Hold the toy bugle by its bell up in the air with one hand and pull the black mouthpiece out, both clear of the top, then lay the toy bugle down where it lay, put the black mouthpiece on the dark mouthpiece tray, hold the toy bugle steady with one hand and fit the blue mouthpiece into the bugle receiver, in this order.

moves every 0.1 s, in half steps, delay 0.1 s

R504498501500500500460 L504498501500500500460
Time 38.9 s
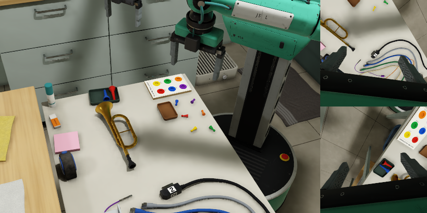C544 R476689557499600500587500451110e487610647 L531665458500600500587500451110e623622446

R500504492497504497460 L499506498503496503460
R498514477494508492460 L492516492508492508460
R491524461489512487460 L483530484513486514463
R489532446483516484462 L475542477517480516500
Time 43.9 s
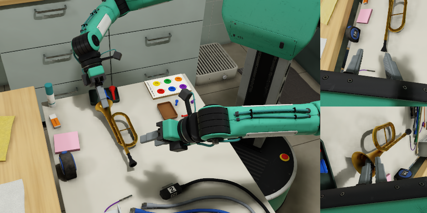C544 R465729490533568434523427436008e465703617 L502708433431566530572559536044e632673434

R508424500
R515426499
R521436499
R521452499
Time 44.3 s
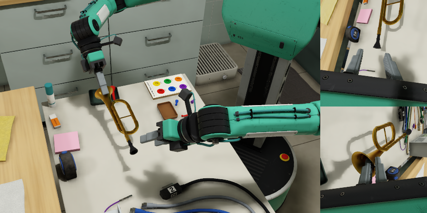C544 R467713490533568434523427436008e462699616 L502708433431566530572559536044e632673434

R513472499
hold
hold
hold
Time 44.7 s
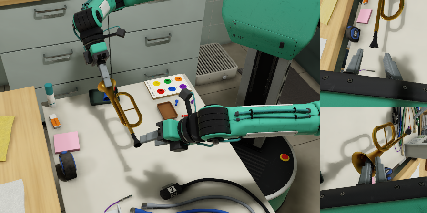C544 R469709490533568434523427436008e462698615 L502708433431566530572559536044e632673434

hold
hold
R504498501
hold
hold
R504496501
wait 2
L495508505
L485518509501498502500
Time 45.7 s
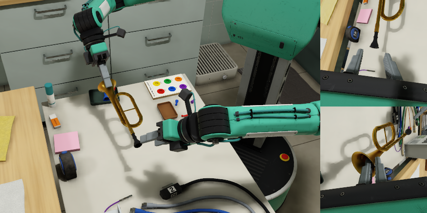C544 R469709490533568434523427436008e462698615 L502708433431566530572559536044e631674435

R502498500 L476526515e475512510
L471528516
L476524513
L481518510
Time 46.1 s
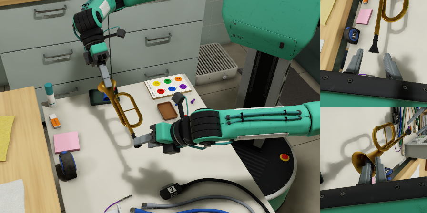C544 R469709490533568434523427436008e462698615 L496714436430565530571559537044e626676437

L488512507
L494506507
hold
L502498500
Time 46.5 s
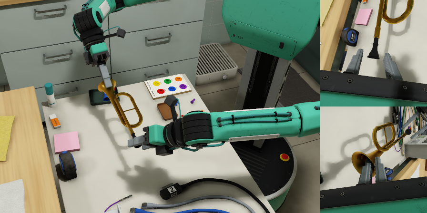C544 R469709490533568434523426436008e462698615 L493717438430565530571559537044e624677438

hold
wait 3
L506496501
hold
L506496501
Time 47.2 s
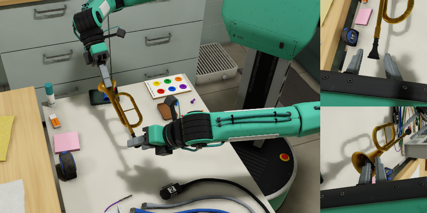C544 R469709490533568434523427436008e462698615 L493717438430565530571559537044e624677438

hold
hold
L502496500500500500460
L502496500500500500460
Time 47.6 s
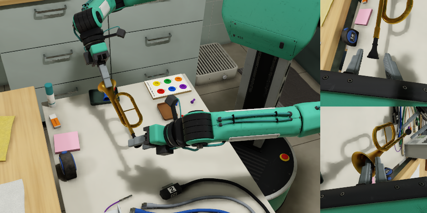C544 R469709490533568434523427436008e462698615 L494717438430565530571559537044e624677438

L503498503500500500460
L503498503
L502498500500500502500
L502498499498500508500
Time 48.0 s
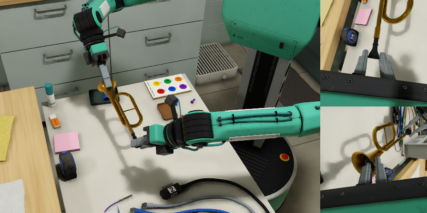C544 R469709490533568434523427436008e462698615 L494717438430565530571559537023e624677438

L505498497495498513500
L506498491491498520500
L509498488487498528500
L510498484485496529500
